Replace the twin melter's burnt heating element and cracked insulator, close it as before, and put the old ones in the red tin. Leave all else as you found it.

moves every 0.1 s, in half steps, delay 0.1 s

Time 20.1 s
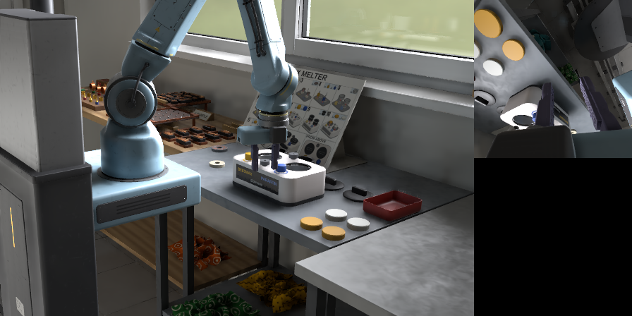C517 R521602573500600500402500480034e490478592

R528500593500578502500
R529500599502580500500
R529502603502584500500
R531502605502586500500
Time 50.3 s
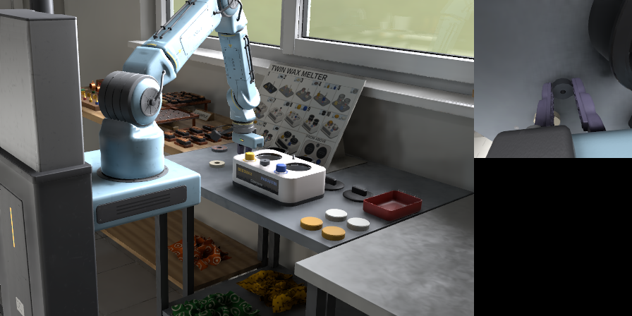C517 R506637690500600500563500422024e486512659

hold
R500496500
R498480502
R498462500500506502503
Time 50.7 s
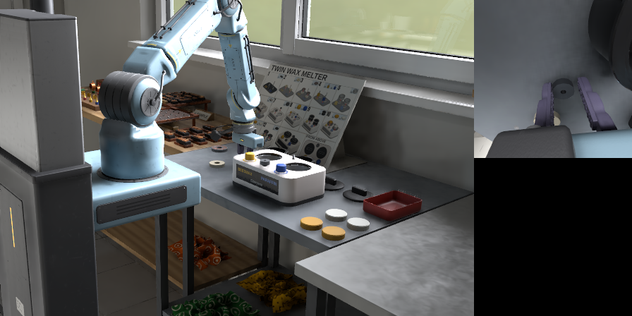C517 R506637690500600500563500422031e486512659

R501448482500530502500
R508444464500558500500
R510452447500586500500
R513466437500604502500
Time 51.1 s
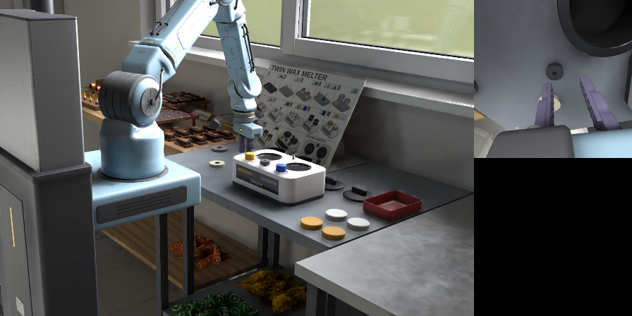C517 R506627686500600500544500410034e483504654

R515472431500612502500
R515472429498612500500
R513474431498610500500
R515474433500610502500
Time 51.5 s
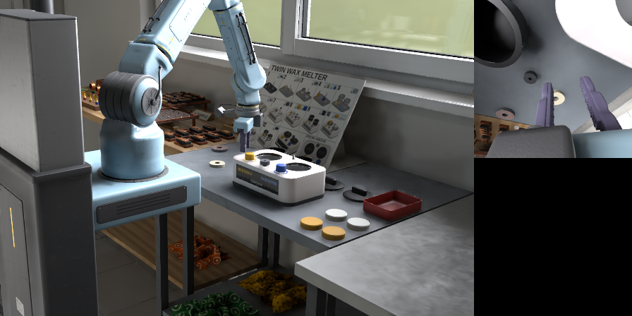C517 R509620671500600500464500407034e478496649

R515476431500612502500
R515478431500610502500
R515478431500610500500
R515478429500612500500
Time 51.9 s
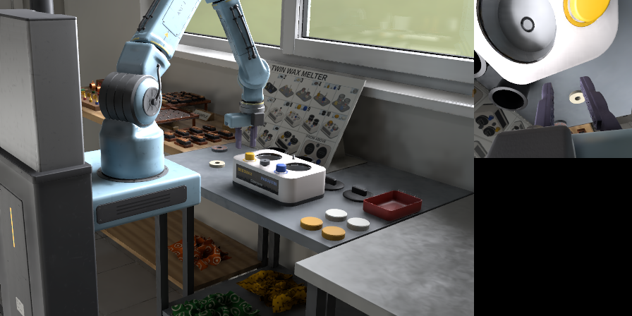C517 R512614655500600501403500474034e474490644

R513478431500612502500e490488492
R515480433500610502500e492492494
R515480431498612500500e490496498
R513480429498612500500e490500504
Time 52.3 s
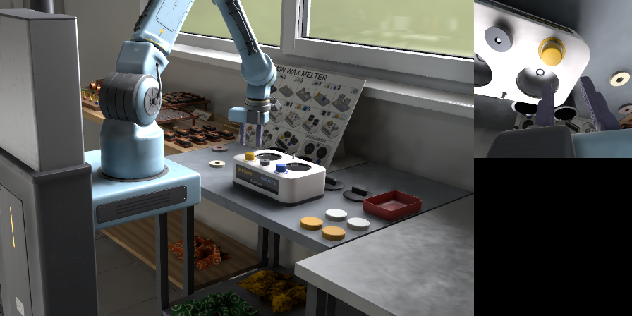C517 R515609642500600501411499546034e472488643

R515482431500610500500
R515488433500608500500
R513500439500600502500
R510510451500580500500
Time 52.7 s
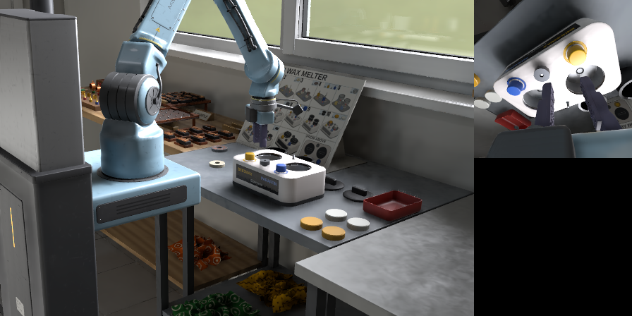C517 R518606627500600500475500597034e471489645

R507510472500546500500
R502504490
hold
hold
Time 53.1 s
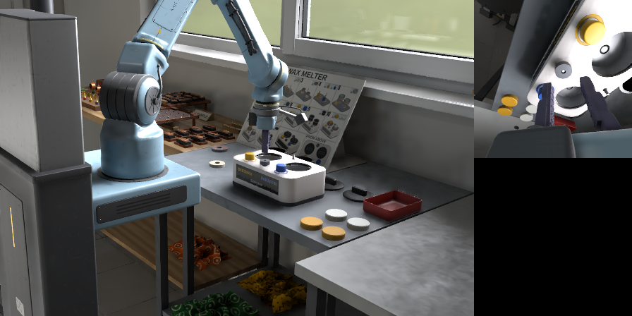C517 R519607620500600501514499599034e475493647

R498528502498500500500
R498552502
R500550502500500500500
R500534500
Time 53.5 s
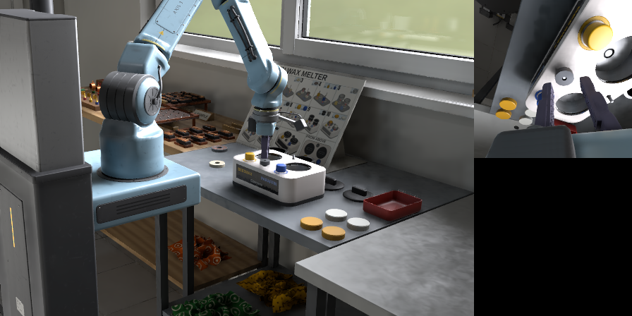C517 R519614620500600500514501599034e480498650

R500516502
R500506504500500500484
R500500504
hold
